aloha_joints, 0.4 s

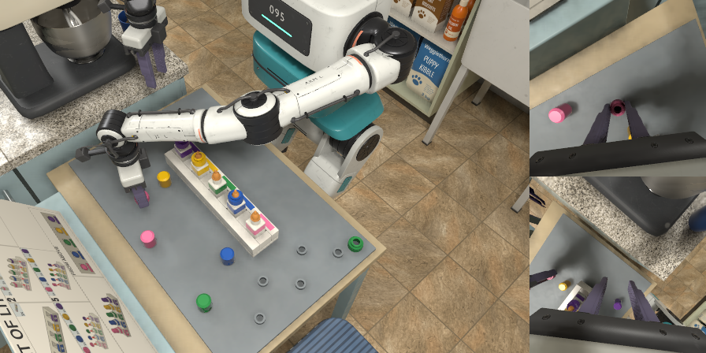R joints 117 55 -107 125 -75 86 127, 360 -218 177, 0 0 -100, -87 -50 0, 48. L joints 86 -8 -105 41 98 -78 -151, 559 -34 25, 0 0 -100, -34 -94 0, 33. Torso joints 325. Base. Camera 745 640 1019, -38 -43 -82, -76 66 1
[1.505, -0.148, -1.827, 0.719, 1.717, -1.360, -2.633, 0.26, 2.046, 0.964, -1.872, 2.180, -1.300, 1.503, 2.217, 0.38, 0.325, 0.000, 0.000, 0.000]

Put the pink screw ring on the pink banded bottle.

[1.561, -0.108, -1.796, 0.794, 1.725, -1.404, -2.527, 0.00, 2.047, 0.963, -1.871, 2.180, -1.300, 1.503, 2.218, 0.38, 0.325, 0.000, 0.000, 0.000]
